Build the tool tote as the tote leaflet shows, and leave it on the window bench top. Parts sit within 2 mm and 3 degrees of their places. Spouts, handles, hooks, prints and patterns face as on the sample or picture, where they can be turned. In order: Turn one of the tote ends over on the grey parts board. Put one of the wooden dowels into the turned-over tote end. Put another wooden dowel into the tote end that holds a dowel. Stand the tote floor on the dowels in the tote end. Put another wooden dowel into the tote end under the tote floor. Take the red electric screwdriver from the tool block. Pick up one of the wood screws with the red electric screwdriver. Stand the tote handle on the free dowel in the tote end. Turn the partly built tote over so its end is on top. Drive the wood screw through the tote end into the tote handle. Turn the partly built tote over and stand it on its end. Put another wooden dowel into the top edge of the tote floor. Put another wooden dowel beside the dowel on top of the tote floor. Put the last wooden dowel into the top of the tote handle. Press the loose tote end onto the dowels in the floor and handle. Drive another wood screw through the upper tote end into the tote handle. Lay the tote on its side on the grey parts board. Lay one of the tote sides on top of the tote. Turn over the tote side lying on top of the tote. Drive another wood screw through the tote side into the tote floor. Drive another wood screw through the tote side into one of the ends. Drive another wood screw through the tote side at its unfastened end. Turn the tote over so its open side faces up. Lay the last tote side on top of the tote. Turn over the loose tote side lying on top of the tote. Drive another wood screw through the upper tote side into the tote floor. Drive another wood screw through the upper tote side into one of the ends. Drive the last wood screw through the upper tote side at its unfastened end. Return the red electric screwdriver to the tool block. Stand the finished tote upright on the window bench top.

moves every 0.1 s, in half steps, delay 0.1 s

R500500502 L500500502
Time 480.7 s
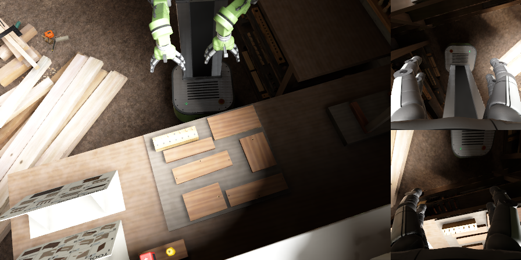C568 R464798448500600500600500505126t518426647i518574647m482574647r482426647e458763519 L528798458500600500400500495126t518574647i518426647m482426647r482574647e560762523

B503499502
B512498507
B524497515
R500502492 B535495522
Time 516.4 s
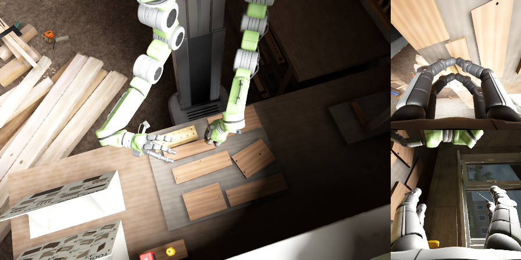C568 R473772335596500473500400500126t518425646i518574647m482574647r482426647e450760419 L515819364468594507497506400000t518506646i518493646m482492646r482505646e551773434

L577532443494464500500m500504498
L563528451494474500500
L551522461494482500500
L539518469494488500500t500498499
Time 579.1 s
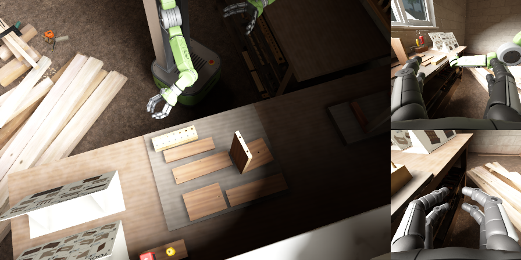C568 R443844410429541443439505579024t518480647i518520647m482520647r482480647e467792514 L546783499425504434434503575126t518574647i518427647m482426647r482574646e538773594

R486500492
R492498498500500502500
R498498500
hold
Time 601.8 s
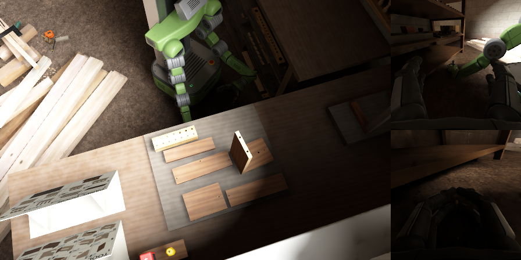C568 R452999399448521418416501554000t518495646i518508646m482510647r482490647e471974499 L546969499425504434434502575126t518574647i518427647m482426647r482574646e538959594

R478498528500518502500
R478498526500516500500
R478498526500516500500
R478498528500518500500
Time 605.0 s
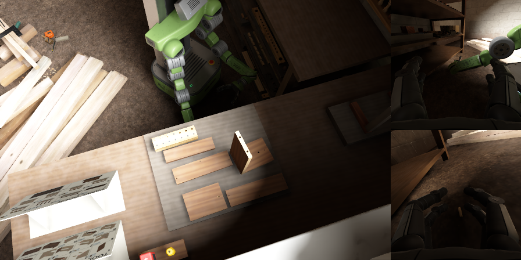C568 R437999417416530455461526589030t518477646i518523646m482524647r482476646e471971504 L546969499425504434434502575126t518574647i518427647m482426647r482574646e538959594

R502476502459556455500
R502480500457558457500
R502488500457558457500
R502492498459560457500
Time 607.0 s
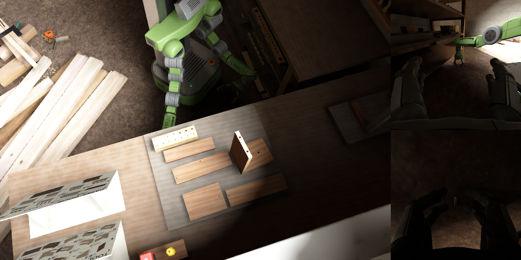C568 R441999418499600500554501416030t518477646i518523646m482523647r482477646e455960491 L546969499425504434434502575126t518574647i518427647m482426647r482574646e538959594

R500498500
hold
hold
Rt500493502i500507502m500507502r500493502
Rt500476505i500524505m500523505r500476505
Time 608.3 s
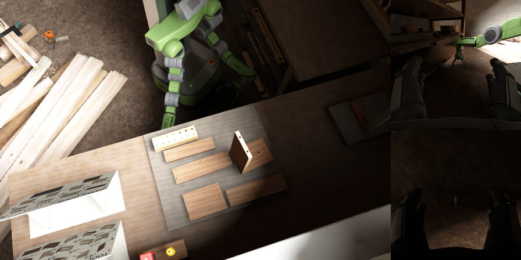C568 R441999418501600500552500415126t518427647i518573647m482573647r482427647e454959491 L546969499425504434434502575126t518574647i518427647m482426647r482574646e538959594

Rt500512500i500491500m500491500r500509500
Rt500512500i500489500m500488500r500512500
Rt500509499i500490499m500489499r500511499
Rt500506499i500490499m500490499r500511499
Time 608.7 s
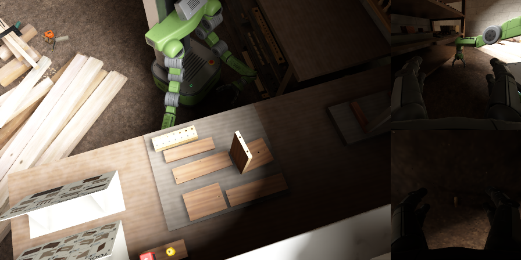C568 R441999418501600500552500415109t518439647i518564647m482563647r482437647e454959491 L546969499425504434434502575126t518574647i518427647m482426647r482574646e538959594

Rt500504500i500489500m500489500r500511500
Rt500504500i500488500m500488500r500512500
Rt500506500i500488500m500487499r500513498
Rt500507500i500488496m500488495r500512494
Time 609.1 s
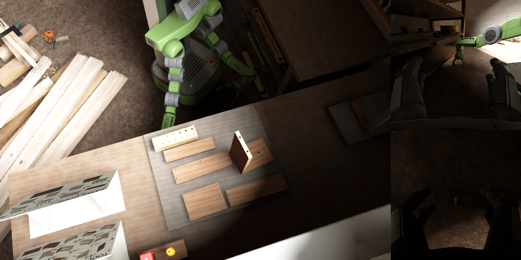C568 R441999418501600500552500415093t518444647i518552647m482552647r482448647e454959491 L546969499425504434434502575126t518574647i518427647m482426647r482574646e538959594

Rt500508500i500488490m500488489r500513488
Rt500508499i500487484m500487485r500512486
Rt500509496i500489488m500489489r500511490
Rt500509492i500490493m500490494r500510495
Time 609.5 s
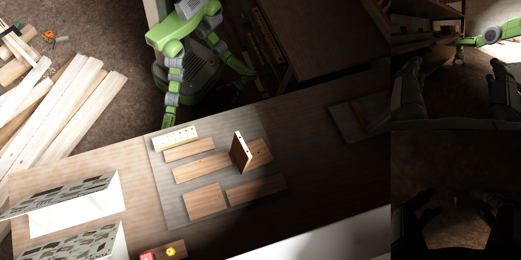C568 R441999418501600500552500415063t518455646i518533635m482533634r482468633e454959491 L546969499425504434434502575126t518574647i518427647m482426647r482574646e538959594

Rt500510488i500490498m500490498r500510498
Rt500512488i500489500m500488500r500511500
Rt500510492i500495500m500495500r500505500
Rt500508496i500495500m500495500r500505500
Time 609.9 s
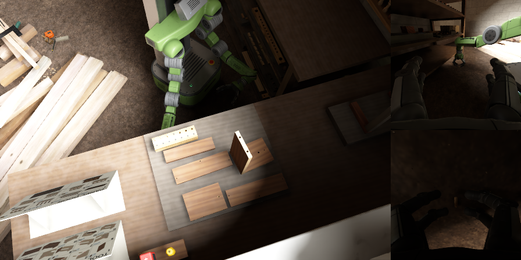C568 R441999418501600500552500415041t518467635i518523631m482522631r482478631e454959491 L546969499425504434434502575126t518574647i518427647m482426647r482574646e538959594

Rt500507499i500496500
Rt500507500
hold
Rt500505500m500499500
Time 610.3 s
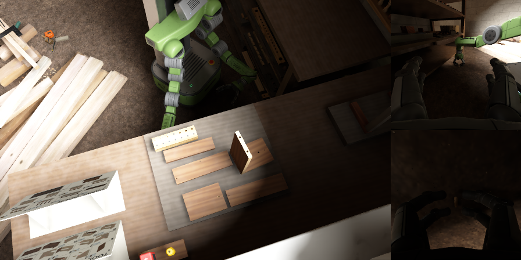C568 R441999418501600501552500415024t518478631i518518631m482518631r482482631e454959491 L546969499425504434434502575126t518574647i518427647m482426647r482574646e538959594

Rt500502500
Rt500501499i500497499m500497499r500503499
Rt500502500i500499500m500499500r500501500
R500500500t500502499i500498499m500498499r500502499
R500504500t500502500i500501500m500501500r500499500
R500508500
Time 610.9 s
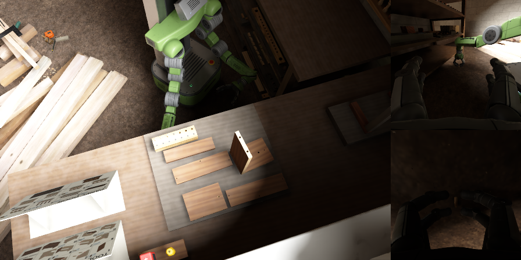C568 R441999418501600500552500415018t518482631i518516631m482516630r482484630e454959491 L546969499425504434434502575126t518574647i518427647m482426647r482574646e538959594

R500514500498500502500
R500518500
R502516500
R500508500
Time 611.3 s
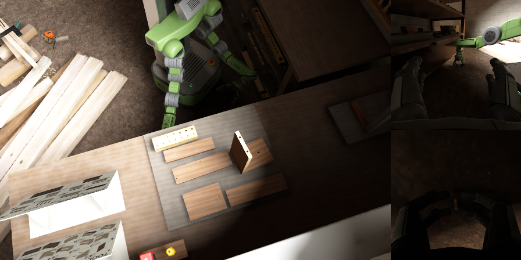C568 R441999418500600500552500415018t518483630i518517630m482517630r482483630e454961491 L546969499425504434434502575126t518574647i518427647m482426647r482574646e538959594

R500504500
hold
R500498500
hold
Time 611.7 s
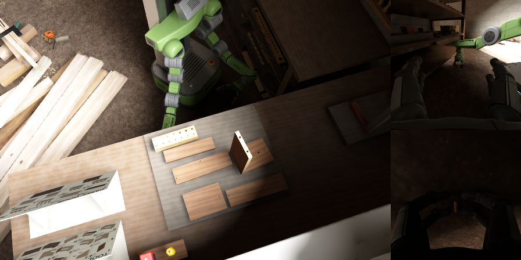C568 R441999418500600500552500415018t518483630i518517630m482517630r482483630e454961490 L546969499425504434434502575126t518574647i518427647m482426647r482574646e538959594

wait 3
R500500500
R498504500
R498510500
R498514500
R498516500
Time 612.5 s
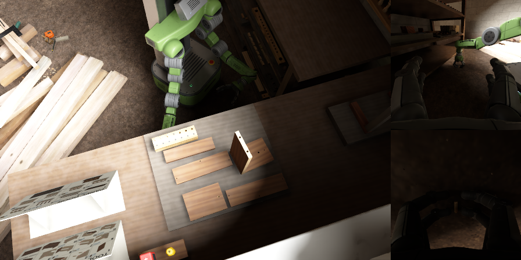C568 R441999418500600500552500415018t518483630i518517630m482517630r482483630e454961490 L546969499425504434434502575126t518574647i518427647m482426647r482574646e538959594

R498514500
R500512502
R500508500
R500504500
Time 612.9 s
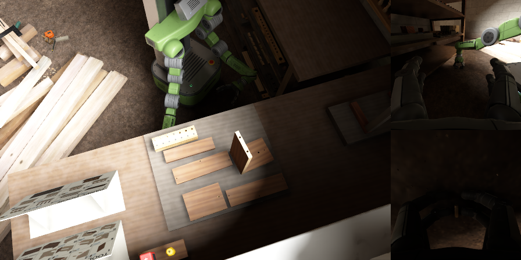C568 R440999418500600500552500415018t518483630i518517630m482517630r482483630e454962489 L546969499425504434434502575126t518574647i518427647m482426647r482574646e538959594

R500504500
hold
hold
Rt500503501i500498501m500498501r500502501
Rt500505501i500496501m500496501r500504501
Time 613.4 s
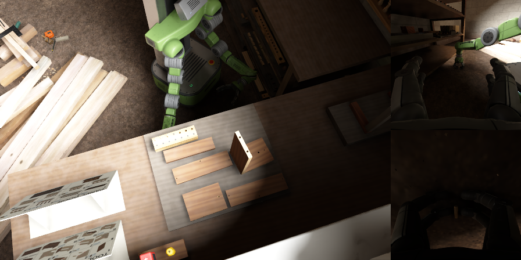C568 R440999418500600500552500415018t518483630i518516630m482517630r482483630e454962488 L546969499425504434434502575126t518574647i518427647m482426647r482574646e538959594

hold
Rt500504500i500495500m500495500r500505500
Rt500503500i500495500m500495500r500505500
Rt500503500i500495500m500495500r500505500
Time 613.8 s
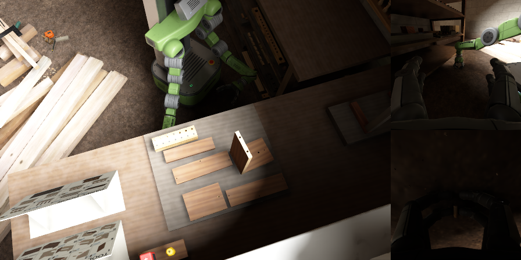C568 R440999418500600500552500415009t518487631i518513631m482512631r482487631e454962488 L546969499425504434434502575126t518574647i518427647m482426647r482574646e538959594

Rt500503500i500495500m500495500r500505500
Rt500504500i500495500m500495500r500505500
Rt500504500i500495500m500500499r500500499
Rt500504500
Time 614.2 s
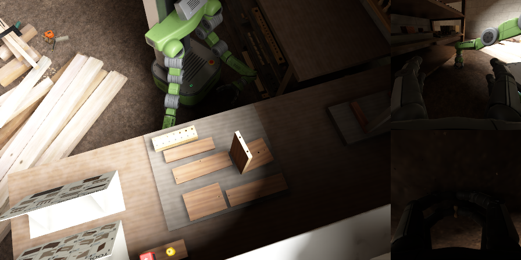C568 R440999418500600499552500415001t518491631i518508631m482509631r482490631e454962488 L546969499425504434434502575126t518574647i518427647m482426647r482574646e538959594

Rt500502500i500499500m500499499r500501499
Rt500501499i500497498m500495498r500505498
Rt500502498i500495497m500493497r500507497
R500502504
R500498504
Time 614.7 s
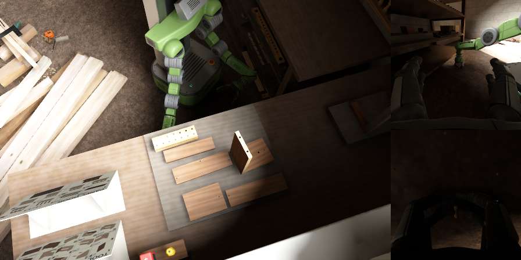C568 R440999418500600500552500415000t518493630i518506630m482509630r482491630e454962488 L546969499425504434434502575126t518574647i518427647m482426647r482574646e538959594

R502492502
R502486502
R500480500
R500476500
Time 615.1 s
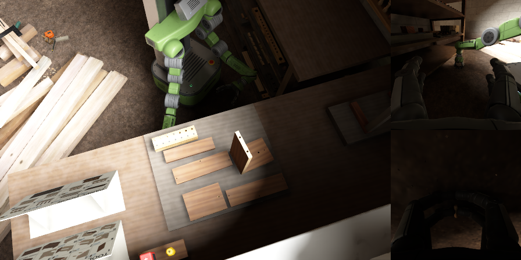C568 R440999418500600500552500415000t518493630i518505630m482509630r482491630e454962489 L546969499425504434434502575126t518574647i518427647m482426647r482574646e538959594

R500468500
R500460500
R500456500
R500456500t500500499i500498499m500496498r500503498
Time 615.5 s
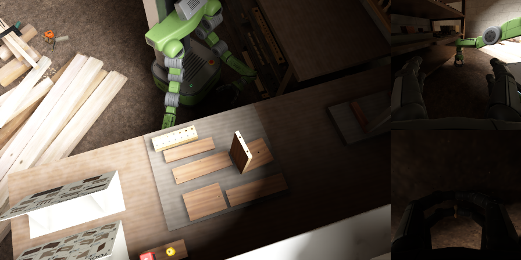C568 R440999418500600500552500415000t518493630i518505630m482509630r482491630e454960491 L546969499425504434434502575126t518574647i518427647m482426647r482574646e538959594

R500464500
R500474500
Rt500501500r500504499
R500494500
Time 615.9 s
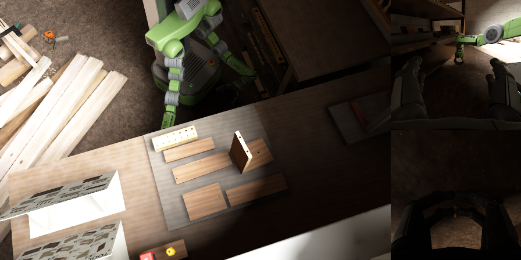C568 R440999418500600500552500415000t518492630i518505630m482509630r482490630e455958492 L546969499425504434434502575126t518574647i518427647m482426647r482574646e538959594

hold
hold
Rm500496498
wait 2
L500498502
R500492500 L500492502
R500486500e500486500 L500486500e500486500
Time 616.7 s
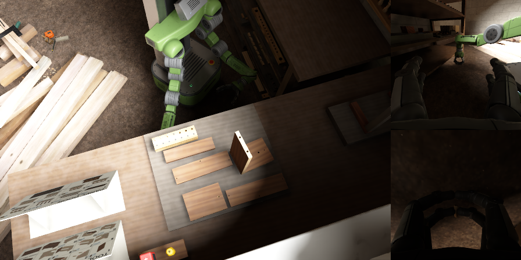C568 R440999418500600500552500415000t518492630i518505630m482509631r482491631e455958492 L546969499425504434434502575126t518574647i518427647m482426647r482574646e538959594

R500478500e500478498 L500478500e500478498
R500472500e500472498 L500472502e500470500
R500466500e500468500 L500468502e500468500
R500458500e500462500 L500460500e500462500
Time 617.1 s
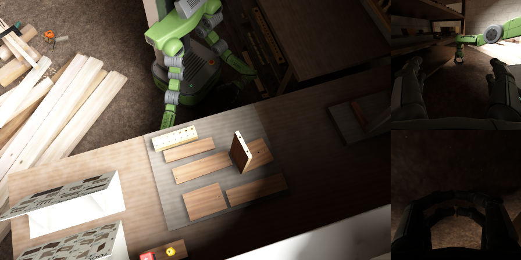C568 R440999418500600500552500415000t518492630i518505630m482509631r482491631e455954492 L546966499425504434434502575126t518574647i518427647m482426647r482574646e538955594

R500454500e500458500 L500456500e500460500
R500448500e500456500 L500450502e500458500
R500448500e500456500 L500450502e500456500
R500452502e500456500 L500452502e500456500
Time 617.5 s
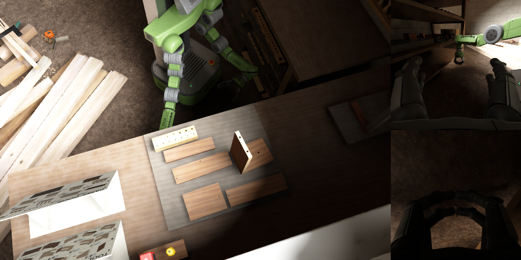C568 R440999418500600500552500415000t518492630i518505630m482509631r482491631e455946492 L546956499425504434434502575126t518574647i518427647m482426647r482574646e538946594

R500456502e500456500 L500454500e500456500
R500456502e500456500 L500456500e500456500
R500454500e500456500 L500454500e500456500
R500458500e500458498 L498458502e500458500
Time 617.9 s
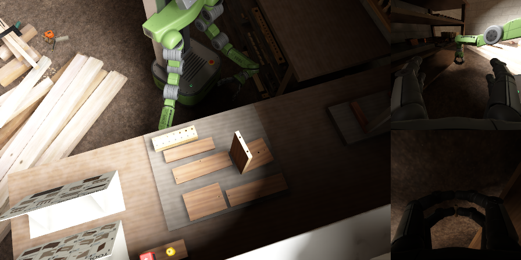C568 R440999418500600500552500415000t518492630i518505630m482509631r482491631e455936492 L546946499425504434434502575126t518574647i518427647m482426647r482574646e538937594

R500456500e500458500 L498458502e500458500
R500454502e500458500 L500456502e500456500
R500456500e500456500 L500456502e502456498
R500456502e500456500 L500456502e500458500
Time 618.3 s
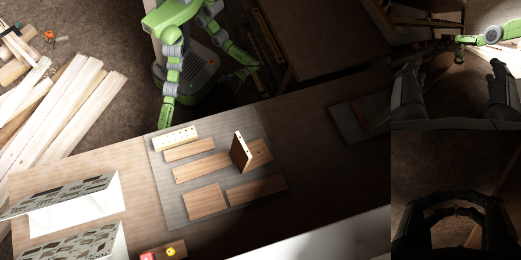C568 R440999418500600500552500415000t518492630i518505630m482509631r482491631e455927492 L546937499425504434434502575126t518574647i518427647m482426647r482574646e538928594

R500456502e500458500 L500458500e500458498
R498454500e500458500 L500454500e502456498
R500456500e500458498 L500456502e500458500
R500456500e500458498 L500456502e500458500
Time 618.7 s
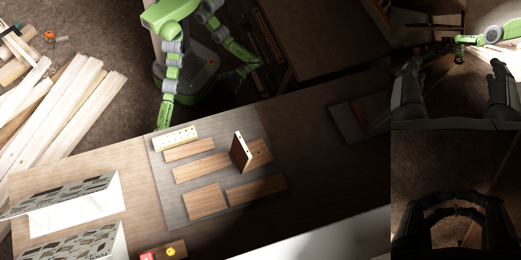C568 R440997418500600500552500415000t518492630i518505630m482509631r482491631e455918493 L546928499425504434434502575126t518574647i518427647m482426647r482574646e538918594

R500458502e500458500 L500460502e500460500
R500458502e500458500 L500458502e500458500
R500454500e500458500 L500454502e500458500
R500458500e500460498 L500458502e500458498
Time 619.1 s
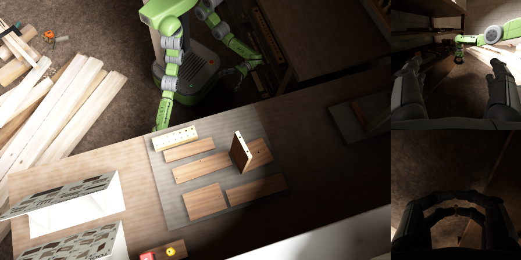C568 R440988418500600500552500415000t518492630i518505630m482509631r482491631e455909493 L546919499425504434434502575126t518574647i518427647m482426647r482574646e538910594

R500460500e500460498 L500462500e502460498
R500460502e500460500 L500460500e500460498
R500454500e500458500 L500456502e500460500
R500454502e500458500 L500456502e500460500
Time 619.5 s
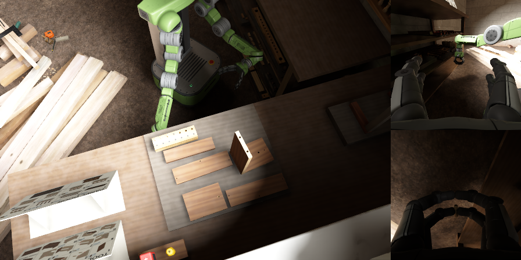C568 R440980418500600500552500415000t518492630i518505630m482509631r482491631e455900492 L546912499425504434434502575126t518574647i518427647m482426647r482574646e538901594

R500458502e500460500 L500458502e500460500
R500460502e500462498 L500460502e500460500
R500460500e500462498 L498462502e500460500
R500458500e500460498 L500458502e500460500
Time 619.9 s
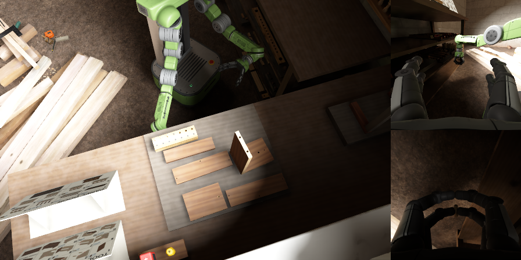C568 R440970418500600500552500415000t518492630i518505630m482509631r482491631e455892493 L546902499425504434434502575126t518574647i518427647m482426647r482574646e538892594

R500458500e500460498 L500458502e500460500
R500458502e500460500 L500458502e500462498
R500460502e500462500 L500462502e500462498
R500460502e500462500 L500462502e502462498
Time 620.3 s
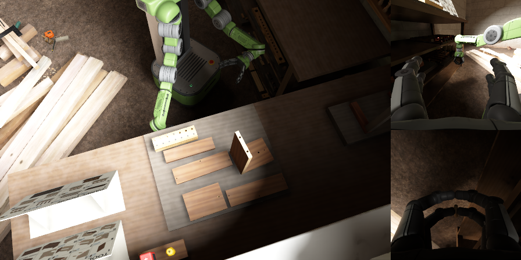C568 R440963418500600500552500415000t518492630i518505630m482509631r482491631e455883492 L546894499425504434434502575126t518574647i518427647m482426647r482574646e538884594

R500460500e500462498 L500462502e500462500
R500462500e500462498 L500462502e500462500
R500460502e500462498 L500460502e500462500
R498460502e500462500 L500460502e500462498
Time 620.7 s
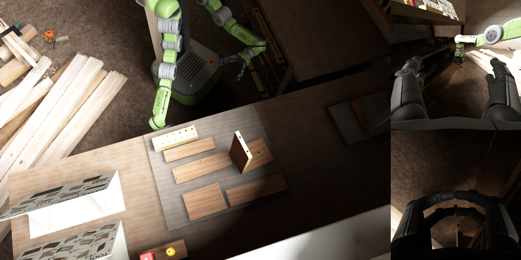C568 R441955418500600500552500415000t518492630i518505630m482509631r482491631e455875492 L546886499425504434434502575126t518574647i518427647m482426647r482574646e538876594

R498460502e500462500 L500460502e500462498
R500460500e500462498 L500462502e500462498
R500460500e500462498 L500460502e500462500
R500462502e500464500 L498464502e500464500
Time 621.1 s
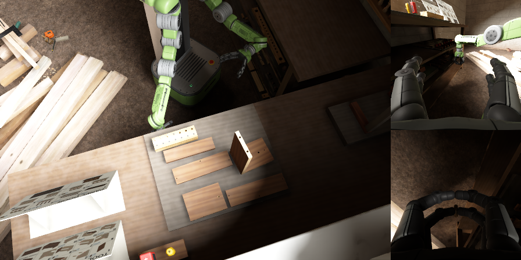C568 R440946418500600500552500415000t518492630i518505630m482509631r482491631e455867492 L546877499425504434434502575126t518574647i518427647m482426647r482574646e538868594

R500466502e500466500 L498468502e500466498
R500474502e500468498 L500474502e502468498
R500482502e500476498 L500480502e502476498
R500488500e500486498 L500488502e502486498
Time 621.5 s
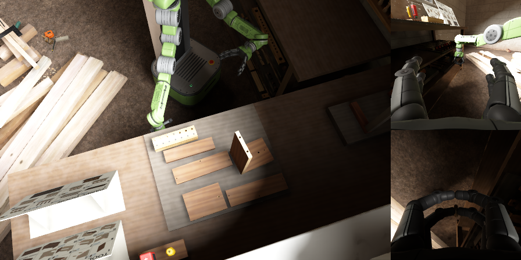C568 R440939418500600500552500415000t518492630i518505630m482509631r482491631e455860492 L546871499425504434434502575126t518574647i518427647m482426647r482574646e538860594

hold
hold
R500496502
hold
hold
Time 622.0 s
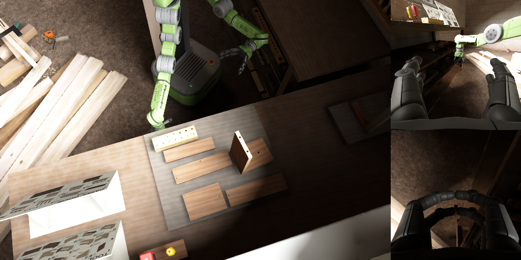C568 R440938418500600500552500415000t518492630i518505630m482509631r482491631e455858492 L546869499425504434434502575126t518574647i518427647m482426647r482574646e538859594

hold
R500496502e500498500 Le502498498
R500490502e500492500 L500492502e502492498
R500480502e500484500 L500482502e500484498
R500470500e500474498 L500470502e500474500
R500464500e500468500 L500462502e500468500
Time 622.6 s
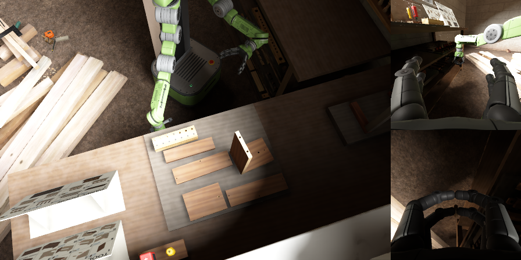C568 R440937418500600500552500415000t518492630i518505630m482509631r482491631e455856492 L546869499425504434434502575126t518574647i518427647m482426647r482574646e538857594

R500456502e500464500 L500456502e500466500
R500454502e500464502 L500456502e500464500
R500458502e500464500 L500460502e500464500
R500464502e500466498 L498464502e500466500
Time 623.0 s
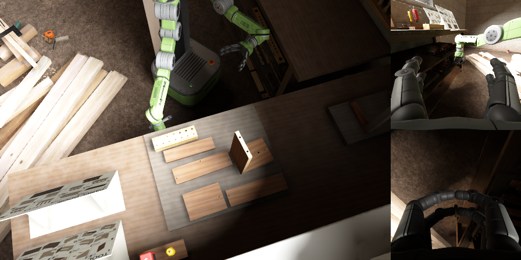C568 R440929418500600500552500415000t518492630i518505630m482509631r482491631e455849493 L546860499425504434434502575126t518574647i518427647m482426647r482574646e538850594

R500466502e500466498 L498466502e500466500
R500466502e500466498 L500466502e502466498
R500464502e500466498 L500464502e502466498
R500462502e500466498 L500464502e500466500
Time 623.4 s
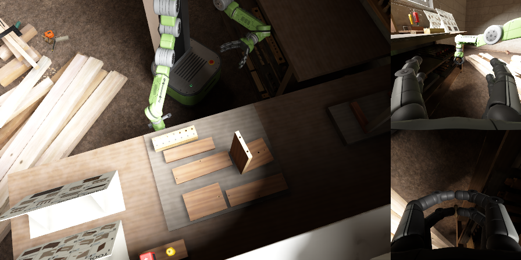C568 R440921418500600500552500415000t518492630i518505630m482509631r482491631e455842492 L546852499425504434434502575126t518574647i518427647m482426647r482574646e538843594

R500464502e500466498 L500466502e500466500
R500464502e500466498 L500464502e500466500
R500466500e500466498 L500466502e500466500
R500464500e500466498 L500464504e500466500
